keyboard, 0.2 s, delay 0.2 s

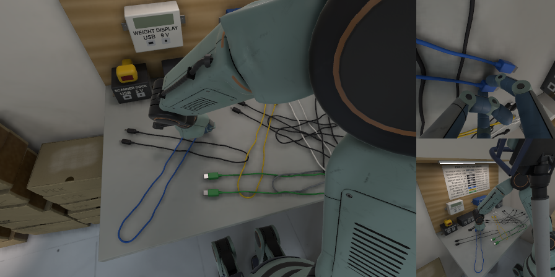R -25 508 377, 20 89 41, 40 -45 80, 20, tips 0 28 102, 13 2 145, -13 2 145. Base. Head -15 56. Camera 1371, 0 83 56, 100 0 0

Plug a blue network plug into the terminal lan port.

> d18 r22 w17 q6 x15
